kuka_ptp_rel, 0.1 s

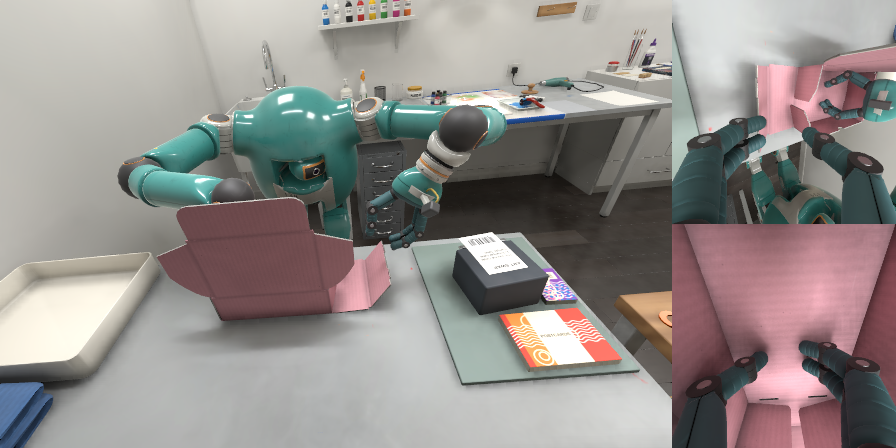R joints 115 45 -72 82 -83 82 63, 571 -19 820, -1 21 -98, -100 2 2, 35, tips 0 -26 145, 12 24 145, -12 28 147. L joints 102 75 -50 87 -62 87 -53, 563 198 931, -2 -54 -84, -3 -84 54, 39, tips 0 29 146, 12 -27 147, -12 -28 147. Torso joints 330. Base. Camera 1044 119 1293, -83 -2 -56, 4 99 -9

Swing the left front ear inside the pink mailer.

R: GRIP(56.9)
L: PTP_REL {A1 -1.78, A2 0.21, A3 -0.10, A4 0.62, A5 -0.42, A6 -1.39, A7 -0.88}
L: GRIP(39.2)
